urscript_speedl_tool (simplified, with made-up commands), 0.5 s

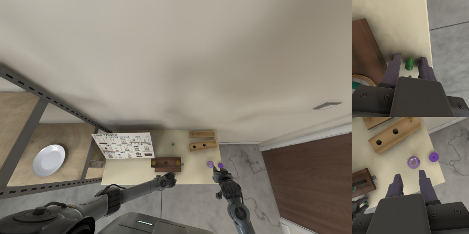R 266 815 -2, 8 91 41, 98 0 -19, 33. L -42 1070 -69, 0 100 0, -38 0 -92, 37. Base. Head 11 66. Camera 1083, 0 91 41, 100 0 0

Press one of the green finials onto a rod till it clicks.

right: speedl(in_tool([0.000, 0.000, 0.000, 0.00, 0.00, 0.00]), a=5)
right: rq_move(165)
left: speedl(in_tool([0.000, 0.000, 0.000, 0.00, 0.00, 0.00]), a=5)
left: rq_move(255)
set_base([0.000, 0.000, 0.000])
set_head([0.00, 0.00])
